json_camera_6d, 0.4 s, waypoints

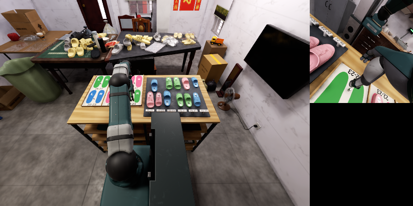R -177 -57 898, 11 69 71, 2 71 -70, 76, tips 15 1 124, 21 92 125, 4 92 125. Base. Head -90 50. Camera 746, 0 -64 -77
{"arm": {"position": [-0.177, -0.057, 0.898], "rotation": [0.994, -0.090, -0.060, 0.022, 0.714, -0.700], "gripper": 0.076, "thumb": [0.015, 0.001, 0.124], "index": [0.021, 0.092, 0.125], "middle": [0.004, 0.092, 0.125]}, "base": [0.000, 0.000, 0.000], "head": [-1.570, 0.872]}

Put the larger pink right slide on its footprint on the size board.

{"arm": {"position": [-0.177, -0.057, 0.898], "rotation": [0.994, -0.089, -0.060, 0.022, 0.714, -0.700], "gripper": 0.077, "thumb": [0.015, 0.001, 0.124], "index": [0.022, 0.092, 0.125], "middle": [0.004, 0.093, 0.125]}, "base": [-0.103, 0.000, 0.008], "head": [-1.569, 0.872]}
